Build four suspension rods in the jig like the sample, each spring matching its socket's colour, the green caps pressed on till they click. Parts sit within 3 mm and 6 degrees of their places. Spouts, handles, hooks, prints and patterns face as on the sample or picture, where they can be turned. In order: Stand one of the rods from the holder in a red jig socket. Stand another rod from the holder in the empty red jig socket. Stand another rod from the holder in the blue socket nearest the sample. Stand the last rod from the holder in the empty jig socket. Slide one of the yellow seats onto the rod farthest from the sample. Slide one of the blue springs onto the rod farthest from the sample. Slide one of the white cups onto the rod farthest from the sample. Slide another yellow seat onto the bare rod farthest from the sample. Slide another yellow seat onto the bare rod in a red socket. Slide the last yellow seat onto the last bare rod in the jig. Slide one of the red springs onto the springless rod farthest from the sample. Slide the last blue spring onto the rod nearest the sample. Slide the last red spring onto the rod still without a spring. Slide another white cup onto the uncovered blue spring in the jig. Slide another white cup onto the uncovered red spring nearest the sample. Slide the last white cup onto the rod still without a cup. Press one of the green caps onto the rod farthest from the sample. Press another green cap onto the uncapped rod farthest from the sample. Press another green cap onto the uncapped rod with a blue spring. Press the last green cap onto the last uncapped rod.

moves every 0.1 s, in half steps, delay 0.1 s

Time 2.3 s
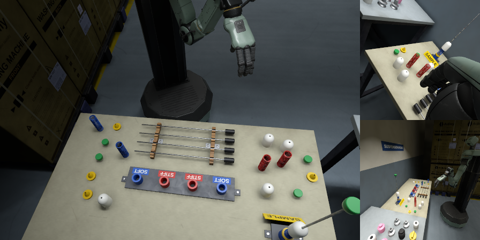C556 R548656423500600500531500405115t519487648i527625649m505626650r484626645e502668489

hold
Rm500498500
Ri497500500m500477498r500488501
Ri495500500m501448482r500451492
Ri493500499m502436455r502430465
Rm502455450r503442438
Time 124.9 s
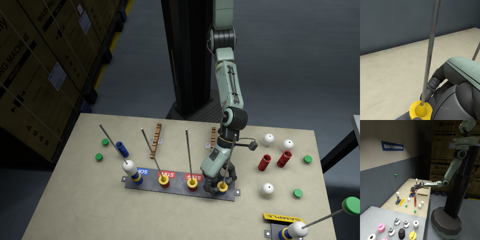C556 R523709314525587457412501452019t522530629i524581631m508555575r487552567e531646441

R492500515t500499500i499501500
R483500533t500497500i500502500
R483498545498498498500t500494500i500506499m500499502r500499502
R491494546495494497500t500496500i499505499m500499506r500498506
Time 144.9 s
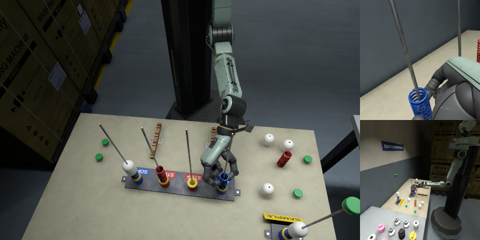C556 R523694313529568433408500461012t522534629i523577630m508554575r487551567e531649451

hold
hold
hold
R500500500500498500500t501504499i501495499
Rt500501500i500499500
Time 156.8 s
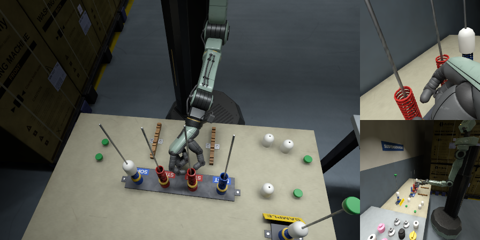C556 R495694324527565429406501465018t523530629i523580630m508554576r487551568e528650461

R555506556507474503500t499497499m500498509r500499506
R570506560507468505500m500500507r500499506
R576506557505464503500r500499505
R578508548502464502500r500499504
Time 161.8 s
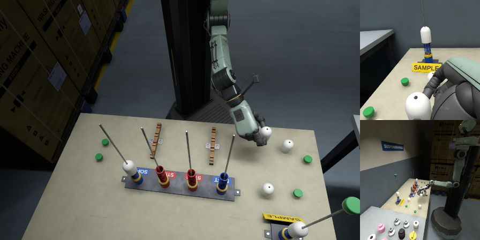C556 R564689356567573488483500401019t523529629i523583630m508552579r487549571e530650480

R453410473500534500500m500501498r500501498
R453410471500536500500
R453410471500536500500m500502499r500501499
R453408471500536500500
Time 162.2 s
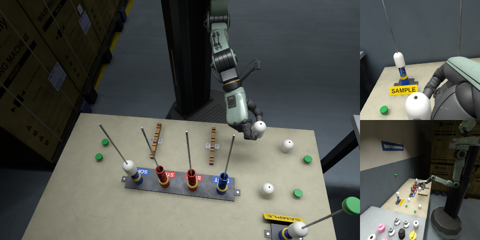C556 R552666349561573469455500411020t523529629i523583630m508553577r487551568e530650477

R453410469500536500500
R453410469500534500500
R455410469500534500500
R455410469500534502500
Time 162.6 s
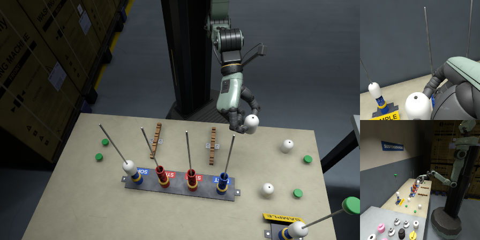C556 R540645342551573454432500427020t523529629i523583630m508554576r487551567e530650465

R455410469500532502500
R454408467500532500500
R454408467502532500500
R456410466502532502500
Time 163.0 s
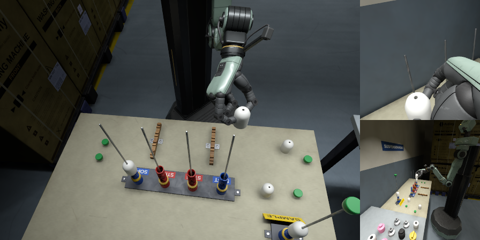C556 R531628336539572443417500444020t523529629i523583630m508554576r487551567e530648450

R458412464500532502500
R466424465500526502500
R475444471502518502500
R487466482502512500500
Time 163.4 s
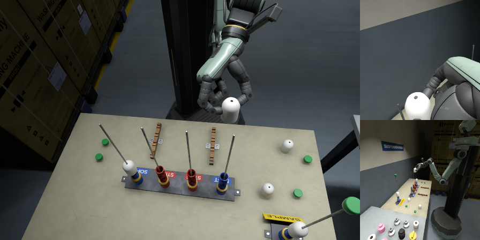C556 R520607327524573436406500465020t523529629i523583630m508554576r487551567e532639424

R495486493
R500496498
R502500500498500502500
hold
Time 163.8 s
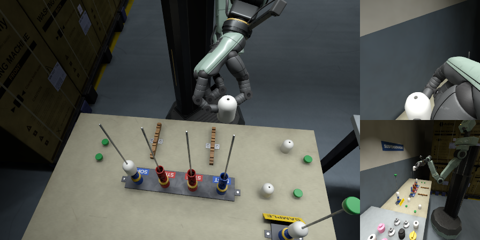C556 R519604325521573435405500469020t523529629i523583630m508554576r487551567e533638421

R500500500500500500500
R504500489
R511500468
R515502455500500498500
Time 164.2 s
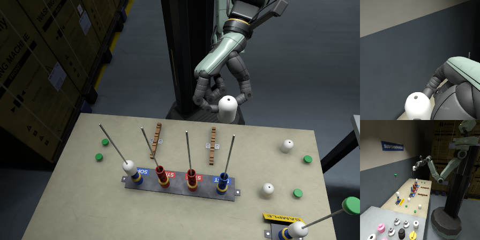C556 R520604323521573435405500469020t523529629i523583630m508554576r487551567e533637420

R517506453
R513518464t499507497
R505534483500500500500
R502548498
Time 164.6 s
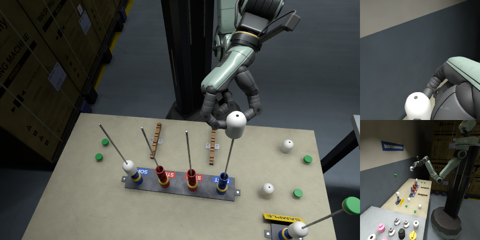C556 R523608314522573435405501469020t522529629i523583630m508554576r487551567e534636418

R500554502
R500550502
R500540500
R500538500
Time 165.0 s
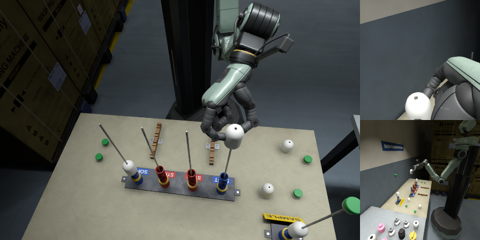C556 R523618314522573435405501469020t521529629i523583630m508554576r487551567e534639424

R500540500
R500554502
R500574502
R500594500
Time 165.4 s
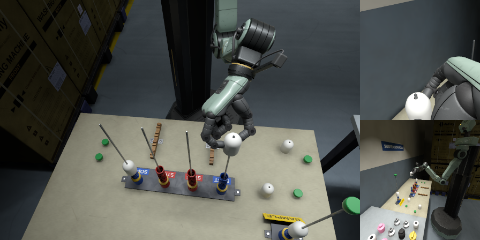C556 R523630314522573435405501469020t521529629i523583630m508554576r487551567e533643434

R500600500
R498602502
R498602502
R500600500
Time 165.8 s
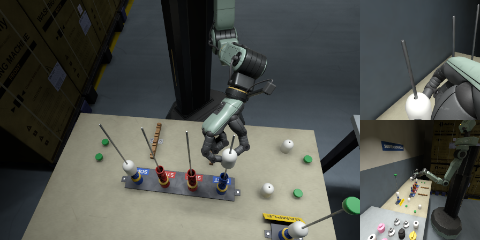C556 R523653314522573435405501469020t521529629i523583630m508554576r487551567e532647444

R500600500
R500590502
R498570502
R500556502
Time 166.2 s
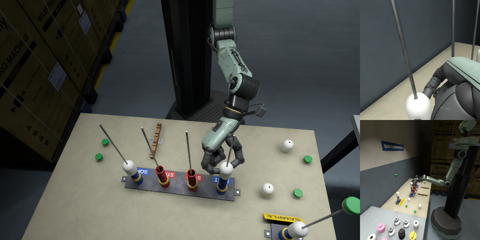C556 R523673314522573435405501469020t521529629i523583630m508554576r487551567e532648449

R500548500
R500542500
R500538500
R500528500t501507498
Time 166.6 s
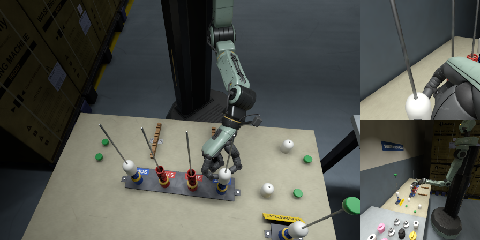C556 R523684314522573435405501469020t521529629i523583630m508554576r487551567e532648450

hold
hold
R498502500502498500500t501505498i501494498
Rt500502499i500498499
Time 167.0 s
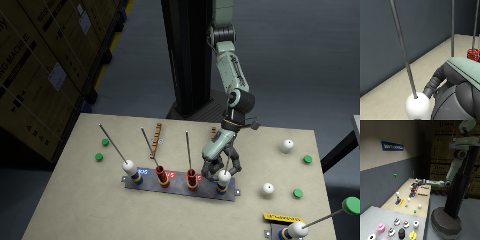C556 R523686314522573435405501469020t522529629i523583630m508554576r487551567e532648450

R500502500500496500500t499500500i500501500
R499500504t500499500
R492500524500498500500t500498500i500501500
R488502542t500498500i500501500
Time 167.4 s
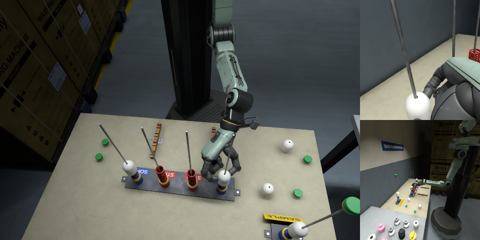C556 R522686315523573436406501467022t522528629i523584630m508554576r487551567e531649452

R495502547500498500500t499497500i499503500m500500501r500499501
R511504547500496500500t499496500i499505500m500499506r500498506
R540516548498490500500t500497500m500500507r500497508
R566526546498482500500i500502500m500500507r500498508
